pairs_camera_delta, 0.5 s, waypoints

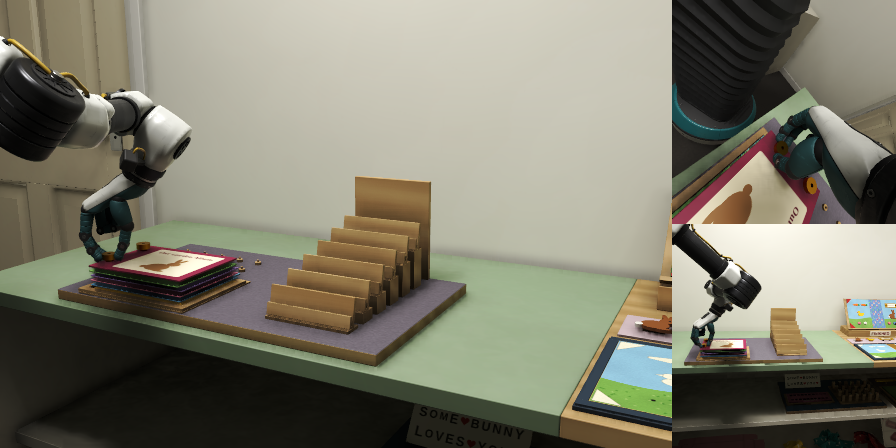R -379 49 1240, 1 97 23, -99 -2 15, 17, tips 15 31 123, 24 63 125, 6 63 124, -10 41 64, -21 39 58. Base. Camera 400, -1 -97 -23

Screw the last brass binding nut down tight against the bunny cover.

position x=+1 y=+1 z=-3 rotation rx=+0.5 ry=+38.3 rz=+8.8 grip=-17 thumb thumb_x=+2 thumb_y=+21 thumb_z=-8 index index_x=-2 index_y=-10 index_z=-3 middle middle_x=+0 middle_y=-10 middle_z=-4 ring ring_x=+0 ring_y=+0 ring_z=-5 little little_x=+1 little_y=+1 little_z=-4 | base forward=+0 left=+0 turn_left=+0.0
